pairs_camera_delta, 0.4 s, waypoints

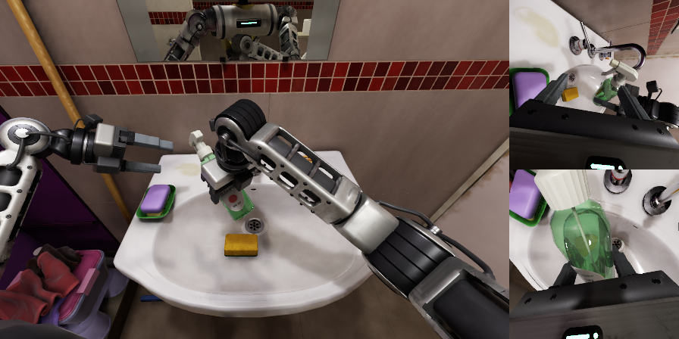R -64 49 477, -21 56 80, 73 -46 51, 57. L -215 -26 471, 80 12 59, 57 -47 -68, 92. Base. Head 17 42. Camera 1278, 0 -74 -67

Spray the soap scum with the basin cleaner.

R: position x=-10 y=-3 z=+7 rotation rx=-2.1 ry=+0.5 rz=-1.4 grip=-9 | L: position x=+19 y=-25 z=+0 rotation rx=+1.8 ry=+16.5 rz=-12.0 | base forward=+0 left=+0 turn_left=+0.0
